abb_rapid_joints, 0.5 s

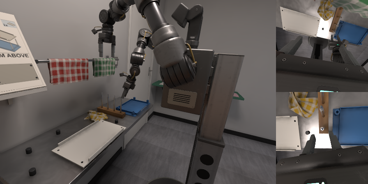R joints 119 4 -126 126 -52 -13 15, 464 -79 175, 34 6 -94, 17 -99 0, 39. L joints 151 -8 -145 82 -29 68 -172, 526 45 461, 0 0 -100, 0 -100 0, 110. Torso joints 747. Base. Camera 10 768 487, 36 -89 -28, -92 -39 7
T_ROB_R: MoveAbsJ [119.3,4.1,-126.2,126.0,-51.9,-13.3,15.4], vmax, fine, tool0;
T_ROB_R: g_MoveTo 39.3;
T_ROB_L: MoveAbsJ [151.2,-7.7,-144.8,81.8,-28.7,67.7,-172.2], vmax, fine, tool0;
T_ROB_L: g_MoveTo 110.0;
Set_torso [747.3];
Set_base [0.0,0.0,0.0];

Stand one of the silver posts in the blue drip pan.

T_ROB_R: MoveAbsJ [109.5,4.6,-127.3,119.2,-53.0,-18.7,9.4], vmax, fine, tool0;
T_ROB_R: g_MoveTo 35.3;
T_ROB_L: MoveAbsJ [151.2,-7.7,-144.7,81.9,-28.7,67.6,-172.2], vmax, fine, tool0;
Set_torso [748.1];
